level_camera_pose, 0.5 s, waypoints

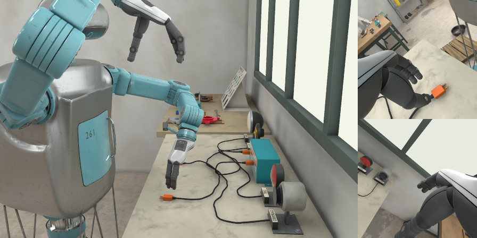R -55 56 825, 0 100 0, 97 0 -23, 96, tips 15 -12 123, 21 106 124, 4 106 125. L -27 466 1049, -14 99 3, 21 0 98, 35, tips 15 -22 125, 21 -72 125, 4 -72 125. Base. Camera 533, 0 24 97, 100 2 0
R486514456500600500597500477096t500500500i500500500m500500500 L493616512486599503521500598035t500500500i500500500m500500500 B500500500

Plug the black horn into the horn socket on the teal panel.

L489627514486599503517500599031t500497500i500501500m500503500
